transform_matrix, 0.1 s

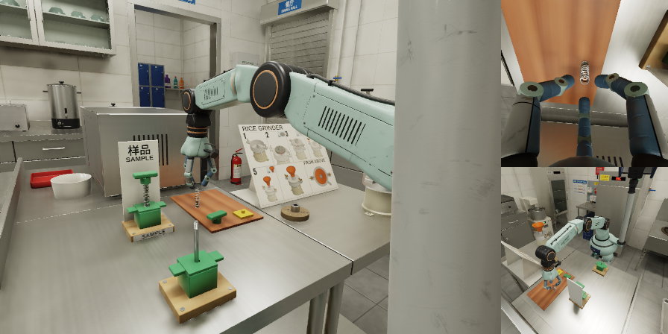R 667 158 91, 5 1 -100, 19 98 2, 34, tips 0 -25 147, 22 13 146, -22 12 147. Base. Camera -150 365 356, 87 -42 -24, -43 -90 4
matrix: -0.980 0.189 0.054 0.667 0.190 0.982 0.013 0.158 -0.051 0.023 -0.998 0.091; gripper: 0.034; thumb: 0.000 -0.025 0.147; index: 0.022 0.013 0.146; middle: -0.022 0.012 0.147
base: 0.000 0.000 0.000

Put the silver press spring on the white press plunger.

matrix: -0.980 0.190 0.055 0.665 0.191 0.982 0.013 0.158 -0.052 0.024 -0.998 0.060; gripper: 0.035; middle: -0.022 0.013 0.147
